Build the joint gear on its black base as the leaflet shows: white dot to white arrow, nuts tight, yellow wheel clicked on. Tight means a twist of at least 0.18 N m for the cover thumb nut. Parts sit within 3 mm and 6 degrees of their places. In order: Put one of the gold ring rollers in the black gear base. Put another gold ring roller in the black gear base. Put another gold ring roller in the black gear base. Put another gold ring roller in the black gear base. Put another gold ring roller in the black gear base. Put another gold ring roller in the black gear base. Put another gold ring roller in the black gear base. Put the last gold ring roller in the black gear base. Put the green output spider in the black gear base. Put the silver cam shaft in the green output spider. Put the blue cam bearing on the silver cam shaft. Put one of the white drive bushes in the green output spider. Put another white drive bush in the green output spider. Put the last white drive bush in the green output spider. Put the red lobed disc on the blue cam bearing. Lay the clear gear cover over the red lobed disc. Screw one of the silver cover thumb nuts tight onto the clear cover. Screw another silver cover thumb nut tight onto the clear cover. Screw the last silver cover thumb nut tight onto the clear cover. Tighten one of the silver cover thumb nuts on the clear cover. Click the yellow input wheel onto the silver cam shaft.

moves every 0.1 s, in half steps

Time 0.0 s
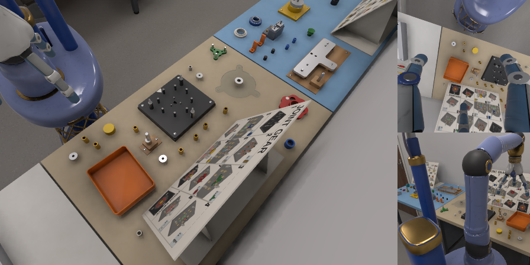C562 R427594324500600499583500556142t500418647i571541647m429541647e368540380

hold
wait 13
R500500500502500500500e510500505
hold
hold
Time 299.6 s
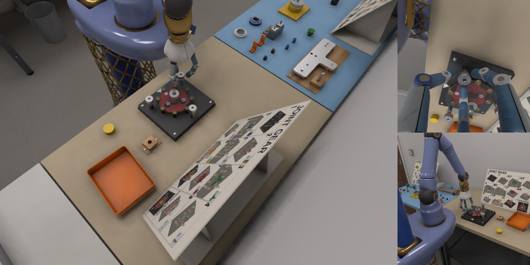C562 R491653384499600499567500425034t500475646i521512646m478512646e474520422

R500498500502390500500
R500500500502390500500e491500493
R500500500500398500500
R500500500500434500500
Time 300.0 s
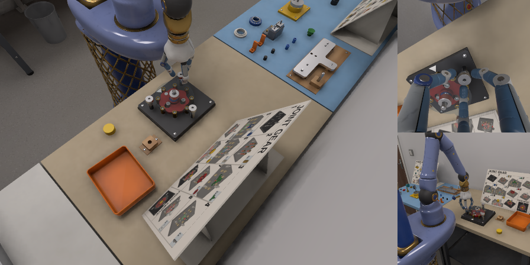C562 R491653384500600499600500492034t500475646i521512646m478512646e471520420

hold
hold
R500500502500500500500
hold
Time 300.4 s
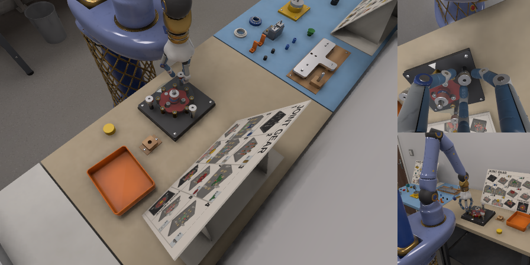C562 R491653384500600499600500496034t500475646i521512646m478512646e470520419

Rt500502500i498499500m502499500
R500500500500504500500t500508500i493496500m507496500
R500500500500506500500t500502500i496498499m504498499
R502500502500508500500t500512495i484491492m516491492
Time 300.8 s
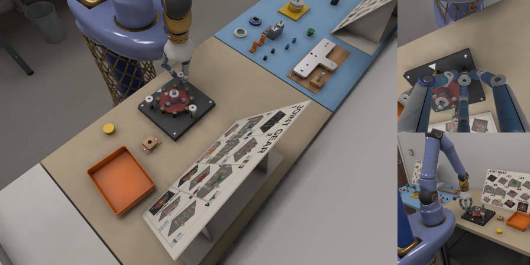C562 R491653384500600499600500494025t500480646i517510646m482510646e470520420

R502500502500508500500t500503500i500499500m501500500
R500500502500512500500t500499501i501500501
R500500502500522500500t500510496i486493493m515492493
R500502500500550500500t500521487i472485480m529484479
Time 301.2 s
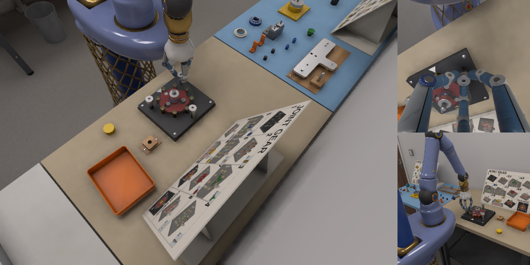C562 R492653385500600499598500479020t500482646i515508645m483510646e471520420

R500500500500580500500t500521488m529483479
R500500500500594500500t500519489i474487482m527484481
R500498500500596500500t500522487i471485479m529482478
R500498500498598500500t500524485i468484475m532480474
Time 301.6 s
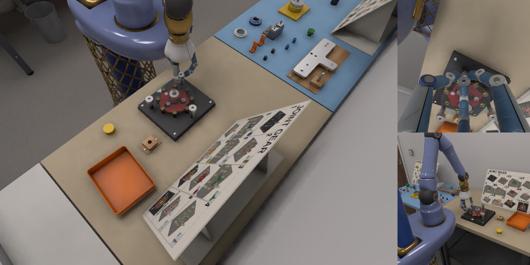C562 R492653384500600499563500422019t500483645i515508645m484510645e474520421

R498498500498598500500t500525484i467483473m533479472
R498498500498598500500
R498498500500598498500i466483473
R498498500500596498500
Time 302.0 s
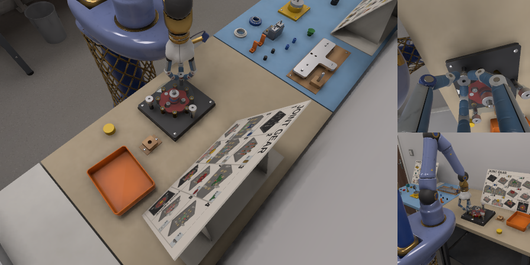C562 R492653384500600499496499400018t500484645i515508645m485510645e477521424

R498498500498596500500
R498498500498598500500e526504520
R498498502498598500500
R498498500500596500500i465485473m531478473
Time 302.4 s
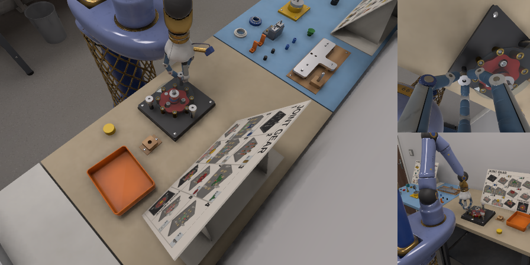C562 R492653385500600499431499427018t500484645i517505645m487511645e482522427

R498498500500590500500i463487473m530476473
R498498500498558500500
R500498500498522500500i462489473m527475474
hold
